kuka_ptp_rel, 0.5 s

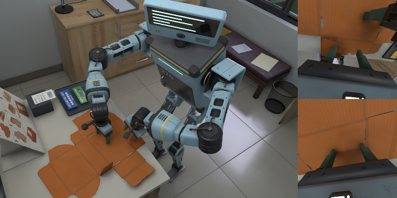R joints 110 14 -101 74 89 -77 61, 557 -54 17, -1 0 -100, 0 -100 0, 74. L joints 115 32 -103 109 89 -57 77, 454 42 55, 1 -35 -94, 0 -94 35, 60. Torso joints 418. Base. Camera 955 610 1081, -52 -48 -71, -73 68 8

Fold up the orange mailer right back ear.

R: PTP_REL {A1 -0.13, A2 4.80, A3 3.53, A4 -11.22, A5 3.02, A6 -0.85, A7 -16.65}
R: GRIP(59.9)
L: PTP_REL {A1 2.10, A2 -13.54, A3 -2.90, A4 -24.31, A5 5.38, A6 -13.00, A7 -10.94}
L: GRIP(84.0)
SET_torso({t1 0.9})
